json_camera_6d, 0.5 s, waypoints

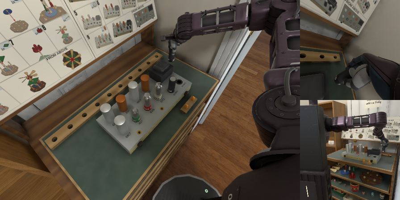R 105 -231 717, 0 55 83, -7 -83 55, 21, tips 12 21 104, 21 55 105, 5 56 105, -9 35 47, -18 35 43. Base. Camera 614, -1 -56 -83
{"arm": {"position": [0.105, -0.231, 0.717], "rotation": [-0.997, 0.064, -0.038, -0.075, -0.831, 0.552], "gripper": 0.021, "thumb": [0.012, 0.021, 0.104], "index": [0.021, 0.055, 0.105], "middle": [0.005, 0.056, 0.105], "ring": [-0.009, 0.035, 0.047], "little": [-0.018, 0.035, 0.043]}, "base": [0.000, 0.000, 0.000]}

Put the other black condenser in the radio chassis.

{"arm": {"position": [0.138, -0.152, 0.657], "rotation": [-1.000, 0.007, 0.006, -0.002, -0.826, 0.563], "gripper": 0.007, "thumb": [0.016, 0.053, 0.091], "index": [0.018, 0.038, 0.099], "middle": [0.005, 0.040, 0.098], "ring": [-0.009, 0.035, 0.048], "little": [-0.018, 0.034, 0.043]}, "base": [0.000, 0.000, 0.000]}
